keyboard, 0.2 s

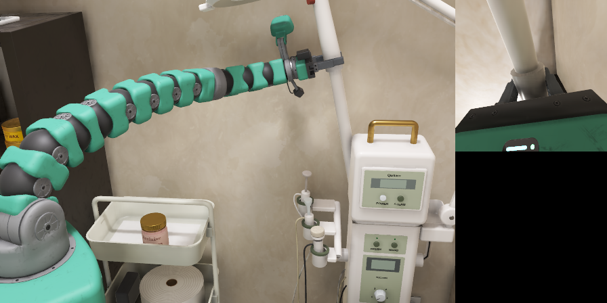R 304 298 1320, 97 -22 -13, 12 -6 99, 47. Camera 1014, -2 40 92, 100 5 0

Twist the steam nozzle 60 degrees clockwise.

> z38
